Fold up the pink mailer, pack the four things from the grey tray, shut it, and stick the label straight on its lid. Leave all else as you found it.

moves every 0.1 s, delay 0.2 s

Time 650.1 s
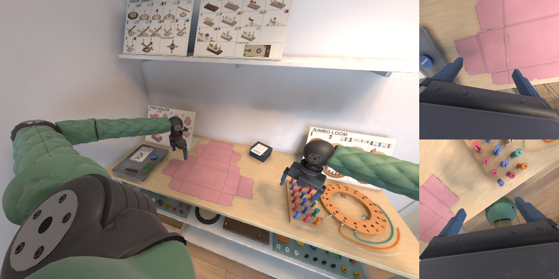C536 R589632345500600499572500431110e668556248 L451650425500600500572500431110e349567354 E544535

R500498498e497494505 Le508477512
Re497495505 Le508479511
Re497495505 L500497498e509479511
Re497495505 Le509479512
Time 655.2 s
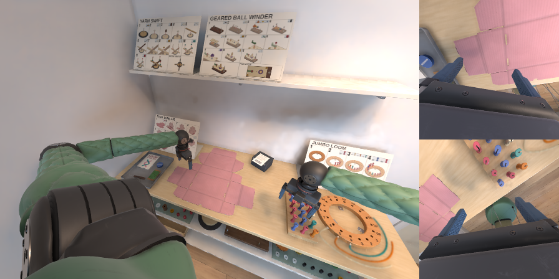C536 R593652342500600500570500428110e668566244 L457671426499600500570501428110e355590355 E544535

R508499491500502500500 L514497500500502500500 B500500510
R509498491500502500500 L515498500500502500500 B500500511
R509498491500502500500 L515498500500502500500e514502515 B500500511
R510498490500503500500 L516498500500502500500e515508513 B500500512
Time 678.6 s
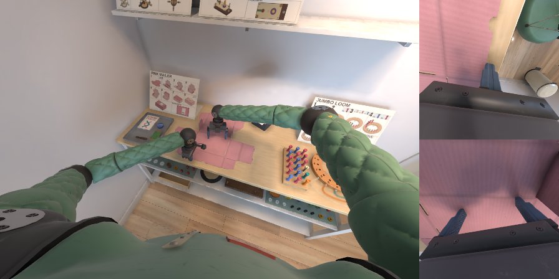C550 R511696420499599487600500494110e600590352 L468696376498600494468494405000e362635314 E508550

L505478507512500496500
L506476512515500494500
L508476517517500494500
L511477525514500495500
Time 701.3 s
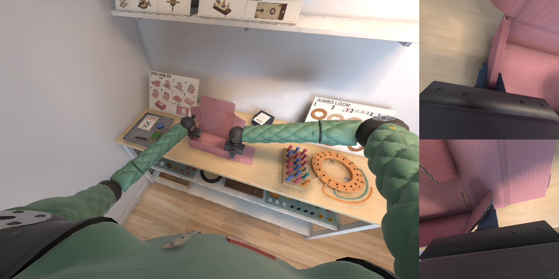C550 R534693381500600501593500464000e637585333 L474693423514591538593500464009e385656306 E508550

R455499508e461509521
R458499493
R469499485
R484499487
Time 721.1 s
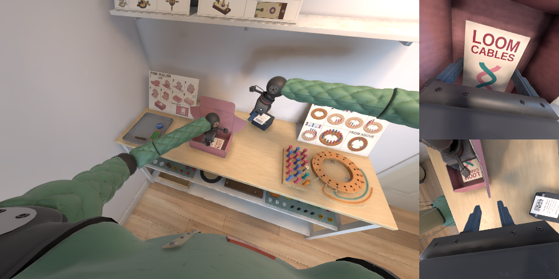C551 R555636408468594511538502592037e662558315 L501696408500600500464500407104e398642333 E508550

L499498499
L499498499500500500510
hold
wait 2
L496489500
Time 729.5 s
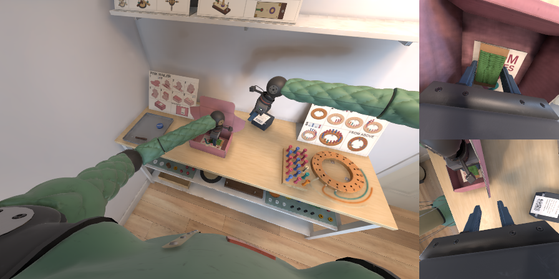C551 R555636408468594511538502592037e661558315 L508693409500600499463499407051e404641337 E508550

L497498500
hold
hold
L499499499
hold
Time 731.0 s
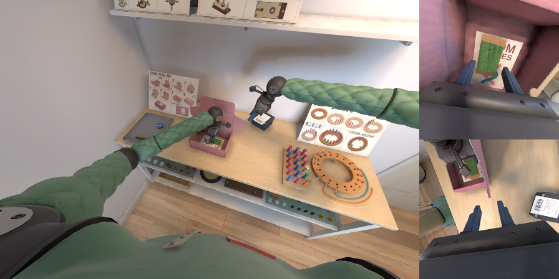C551 R555636408468594511538502592037e661558315 L503684409500600500463500407059e399638338 E508550

L444478514
L442490516500500500500
L439496519
L439500518
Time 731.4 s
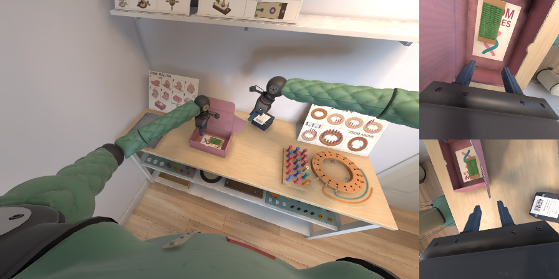C551 R555636408468594511538502592037e662558315 L484670414500600500463500407059e385631337 E508550

L441499519500500500503
L441500520
L443500522500500500505
L443500524
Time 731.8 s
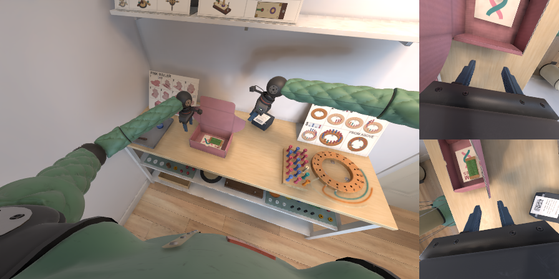C551 R555636408468594511538502592037e662558315 L463670420500600500463500407059e370624333 E508550

L442500526500500501503
L442501526
L444500526501499500503
L445500525
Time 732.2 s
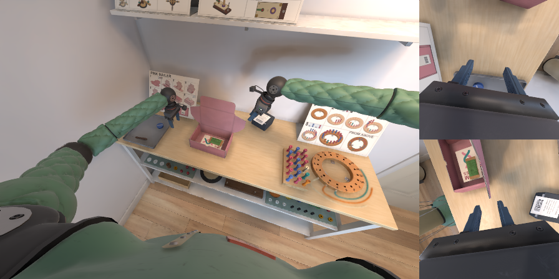C551 R555636408468594511538502592037e662558315 L436670432500600499463499407067e361618330 E508550

L447504524
L453513521
L466523515
L482534508
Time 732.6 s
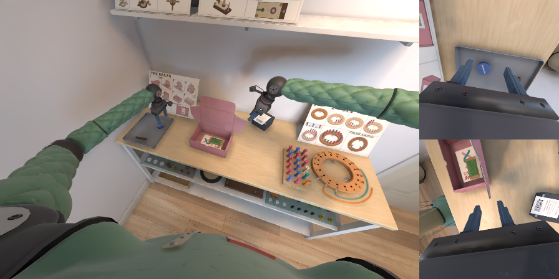C551 R555636408468594511538502592037e662558315 L413672442500600500464500407070e356614329 E508550

L496532501500501501503
L502518498
hold
hold
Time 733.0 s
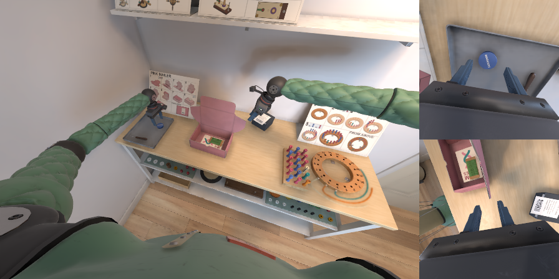C551 R555636408468594511538502592037e663558315 L404684447500600499463499407070e358616329 E508550

hold
hold
hold
hold
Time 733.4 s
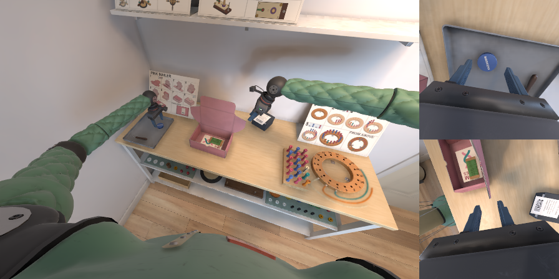C551 R555636408468594511538502592037e662558315 L404685447500600499463499407073e358616329 E508550

hold
L502497499
L503497499
hold
hold
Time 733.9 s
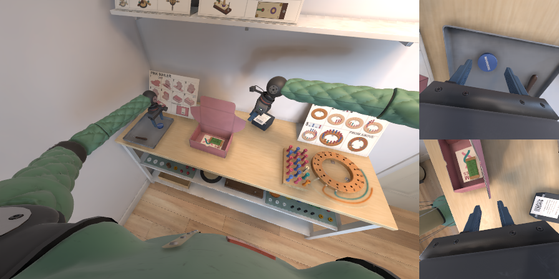C551 R555636408468594511538502592037e662558315 L404685447500600499463499407073e358616329 E508550

hold
L500508500501499500500
L499517500501499499500
L500519499
L500513499
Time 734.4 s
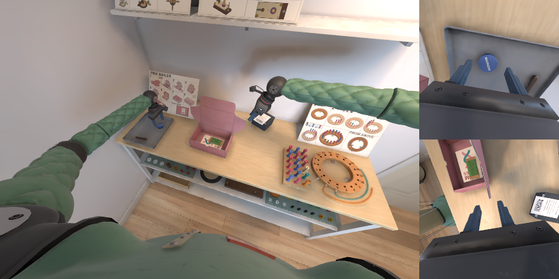C551 R555636408468594511538502592037e662558315 L404686447500600500463500407073e358617329 E508550

L500511499
L500510499
hold
hold
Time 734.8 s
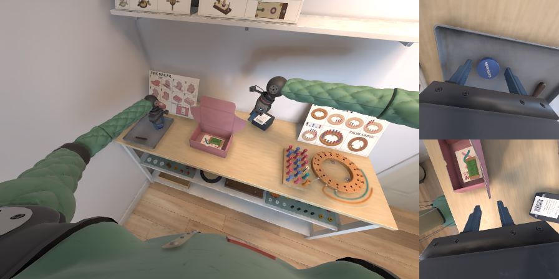C551 R555636408468594511538502592037e662558315 L404694447501600500464500407073e360619328 E508550

hold
L501498498500500500463
hold
L500499499
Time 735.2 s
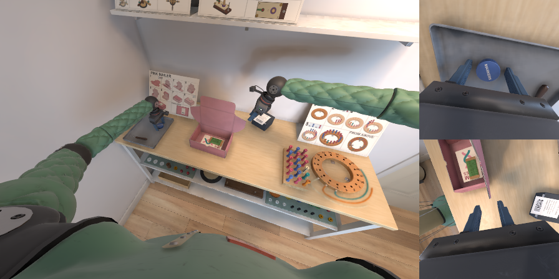C551 R555636408468594511538502592037e662558315 L404695447501600500464500407073e361620329 E508550

hold
hold
hold
hold
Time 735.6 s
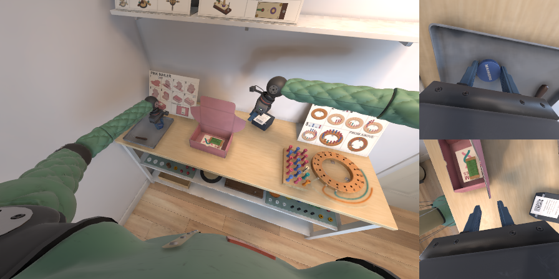C551 R555636408468594511538502592037e662558315 L404695447501600500464500407048e361620329 E508550

hold
L506480497
L513463493
L525456487
L539462479
L549470475
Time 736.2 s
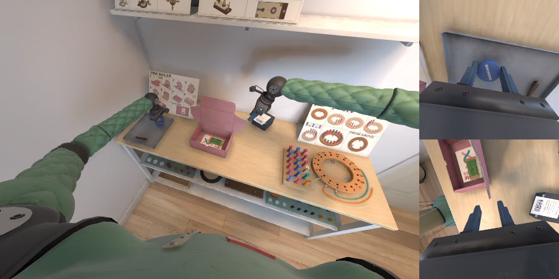C551 R555636408468594511538502592037e662558315 L408687445500600500464500407048e359618328 E508550

L554476473500500500500
L554482473
L556484473
L554485474
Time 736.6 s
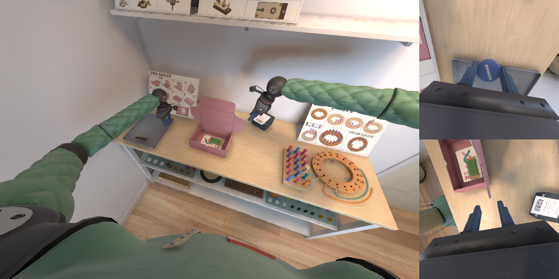C551 R555636408468594511538502592037e662558315 L427675436500600501464501407048e359618328 E508550

L556486473
L558489476
L559492479
L560495483
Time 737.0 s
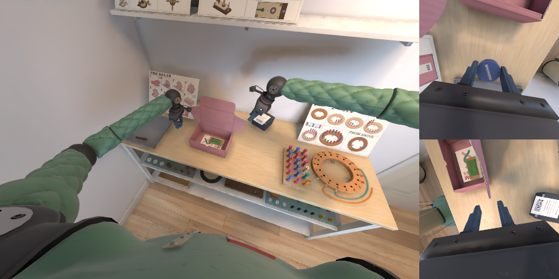C551 R555636408468594511538502592037e662558315 L450670426500600501464501407048e364622330 E508550

L561498485
L561500486
L556504487
L543518490
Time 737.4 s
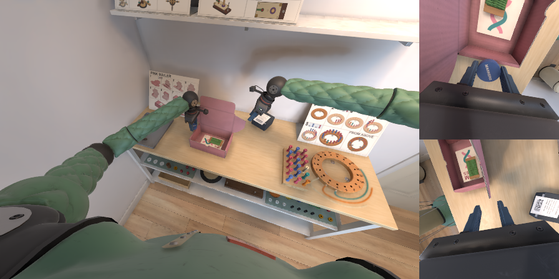C551 R555636408468594511538502592037e662558315 L474669419500600500464500407048e377628335 E508550

L525536493
L511548496
L501548499
L498536499
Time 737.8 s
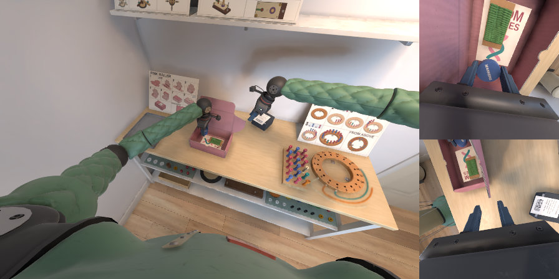C551 R555636408468594511538502592037e661558315 L490680416500600500464500407048e390633338 E508550

L499522499
L500507499
hold
hold
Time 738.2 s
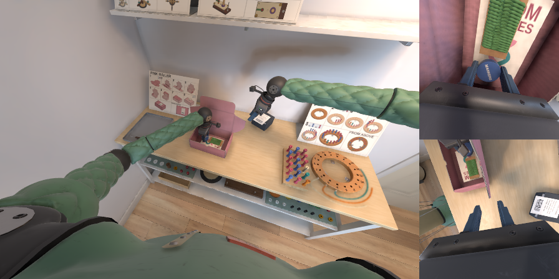C551 R555636408468594511538502592037e662558315 L490693416500600500464500407048e392638335 E508550

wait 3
L498499499
L497499500
L497499499
L498499499
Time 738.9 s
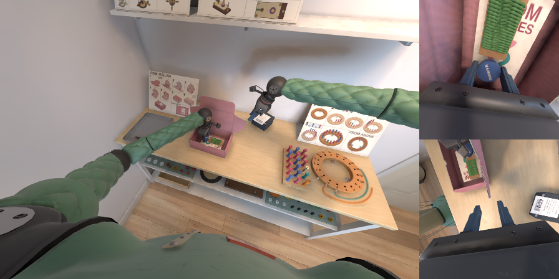C551 R555636408468594511538502592037e662558315 L490693416500600500464500407048e392638334 E508550

hold
hold
L499499499500500500510
L499499499500500500509
hold
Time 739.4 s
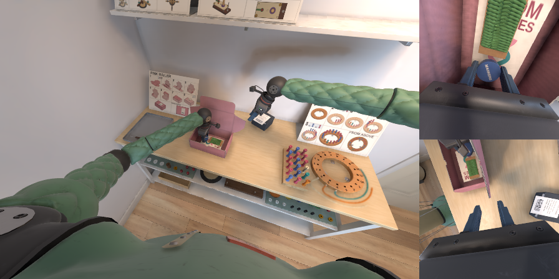C551 R555636408468594511538502592037e662558315 L490693416500600500464500407048e392638334 E508550

hold
L499491499
L498470497
L494451495
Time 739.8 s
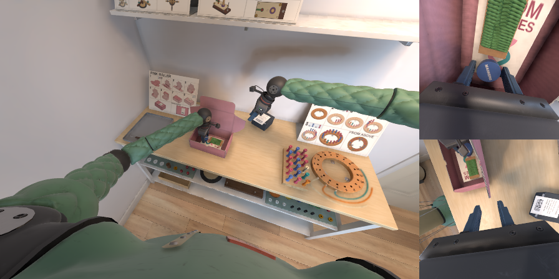C551 R555636408468594511538502592037e662558315 L489693416500600500464500407057e392638334 E508550

L485443495
L471450499500499500500
L453469508
L440488515499498500500
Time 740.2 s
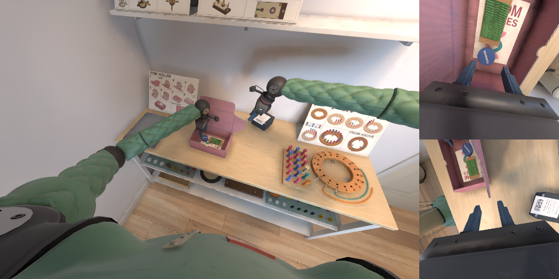C551 R555636408468594511538502592037e662558315 L486675414500600501464501407057e387634336 E508550

L434498518499498500500
L433499516500498500497
L434500510500498500500
L434499504500497500495
